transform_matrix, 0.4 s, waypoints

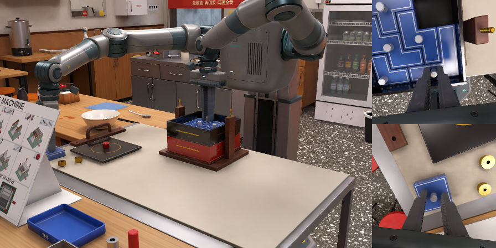R 817 -367 49, 6 -3 -100, 49 87 0, 27. L 405 8 127, 0 0 -100, -1 -100 0, 13. Base. Camera 1533 827 517, -74 -61 -29, -63 78 -1
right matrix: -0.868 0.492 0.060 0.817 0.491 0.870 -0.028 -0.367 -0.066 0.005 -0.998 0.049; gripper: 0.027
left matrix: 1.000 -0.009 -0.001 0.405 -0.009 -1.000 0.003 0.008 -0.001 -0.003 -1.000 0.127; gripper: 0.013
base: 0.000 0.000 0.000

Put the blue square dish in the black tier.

right matrix: -0.868 0.492 0.064 0.816 0.491 0.870 -0.034 -0.366 -0.072 0.002 -0.997 0.053; gripper: 0.000
left matrix: 1.000 -0.009 -0.002 0.405 -0.009 -1.000 0.004 0.009 -0.002 -0.004 -1.000 0.133; gripper: 0.028
